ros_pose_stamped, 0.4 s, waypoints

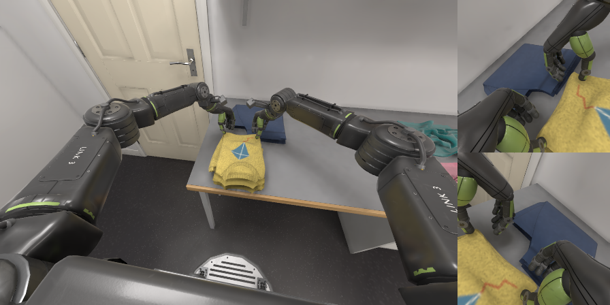R 642 -32 876, -18 12 -98, 96 26 -14, 33, tips 15 23 124, 21 71 125, 4 70 125, -13 70 121, -28 72 109. L 646 100 879, -21 -17 -96, -84 53 9, 32, tips 15 -23 124, 21 -70 125, 4 -71 125, -12 -70 122, -28 -73 110. Base. Head 9 49. Camera 102 12 1345, 65 10 -75, 15 -99 0
right_pose: {position: {x: 0.6420, y: -0.0323, z: 0.8765}, orientation: {x: -0.609, y: -0.786, z: 0.009, w: 0.107}}
right_gripper: {position: 0.0327}
right_thumb: {thumb_x: 0.0153, thumb_y: 0.0229, thumb_z: 0.1245}
right_index: {index_x: 0.0210, index_y: 0.0706, index_z: 0.1253}
right_middle: {middle_x: 0.0039, middle_y: 0.0705, middle_z: 0.1251}
right_ring: {ring_x: -0.0127, ring_y: 0.0701, ring_z: 0.1213}
right_little: {little_x: -0.0276, little_y: 0.0720, little_z: 0.1090}
left_pose: {position: {x: 0.6463, y: 0.1000, z: 0.8789}, orientation: {x: 0.483, y: -0.865, z: 0.023, w: 0.136}}
left_gripper: {position: 0.0321}
left_thumb: {thumb_x: 0.0148, thumb_y: -0.0232, thumb_z: 0.1242}
left_index: {index_x: 0.0209, index_y: -0.0701, index_z: 0.1255}
left_middle: {middle_x: 0.0040, middle_y: -0.0705, middle_z: 0.1251}
left_ring: {ring_x: -0.0124, ring_y: -0.0705, ring_z: 0.1217}
left_little: {little_x: -0.0279, little_y: -0.0727, little_z: 0.1095}
base: {forward: 0.0000, left: 0.0000, turn_left: 0.000}
head: {pan: 0.151, tilt: 0.850}

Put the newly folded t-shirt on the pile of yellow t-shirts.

right_pose: {position: {x: 0.6534, y: -0.0342, z: 0.8964}, orientation: {x: -0.608, y: -0.792, z: -0.037, w: 0.051}}
right_gripper: {position: 0.0315}
right_thumb: {thumb_x: 0.0151, thumb_y: 0.0233, thumb_z: 0.1245}
right_index: {index_x: 0.0208, index_y: 0.0700, index_z: 0.1250}
right_middle: {middle_x: 0.0038, middle_y: 0.0700, middle_z: 0.1251}
right_ring: {ring_x: -0.0125, ring_y: 0.0702, ring_z: 0.1212}
right_little: {little_x: -0.0276, little_y: 0.0721, little_z: 0.1089}
left_pose: {position: {x: 0.6572, y: 0.1016, z: 0.8990}, orientation: {x: 0.479, y: -0.873, z: 0.058, w: 0.074}}
left_gripper: {position: 0.0316}
left_thumb: {thumb_x: 0.0150, thumb_y: -0.0229, thumb_z: 0.1241}
left_index: {index_x: 0.0209, index_y: -0.0705, index_z: 0.1254}
left_middle: {middle_x: 0.0041, middle_y: -0.0703, middle_z: 0.1250}
left_ring: {ring_x: -0.0123, ring_y: -0.0706, ring_z: 0.1218}
left_little: {little_x: -0.0279, little_y: -0.0728, little_z: 0.1095}
head: {pan: 0.153, tilt: 0.848}
